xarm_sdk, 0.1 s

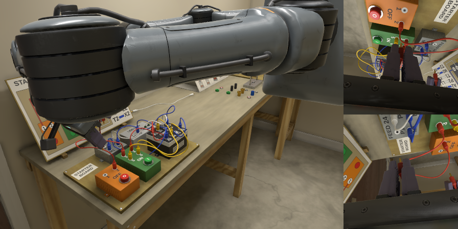R 573 135 993, 7 49 -87, -99 15 1, 10. L 470 286 993, -7 -50 -86, 99 -15 0, 10. Base. Camera 33 709 1353, 40 -81 -43, -89 -45 0
right.set_servo_cartesian([572.8, 135.4, 992.7, 179.4, 29.6, -99.0])
right.set_gripper_position(95)
left.set_servo_cartesian([470.2, 285.6, 993.4, 179.9, 30.2, 81.3])
left.set_gripper_position(95)
base.move(0.0, 0.0, 0.0)

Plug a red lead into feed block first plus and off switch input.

right.set_servo_cartesian([573.6, 142.5, 943.7, 179.8, 29.9, -99.5])
right.set_gripper_position(3)
left.set_servo_cartesian([469.4, 289.6, 946.4, 179.6, 30.1, 80.4])
left.set_gripper_position(0)
base.move(0.0, 0.1, 0.0)
